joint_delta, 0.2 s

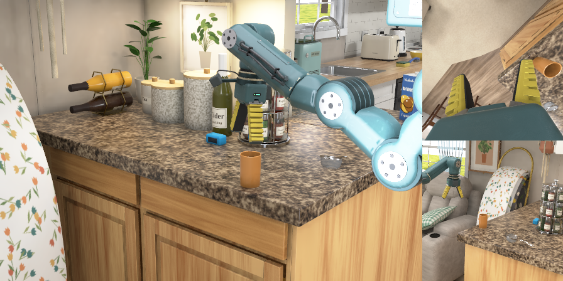R joints -86 28 83 7 5 -115 119, 71 489 1123, -8 4 -100, 50 87 0, 92. Torso joints 431. Base. Camera -940 -301 1473, 72 64 -27, 66 -75 0

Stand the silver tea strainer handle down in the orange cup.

R500498502500501499500500 B553501501
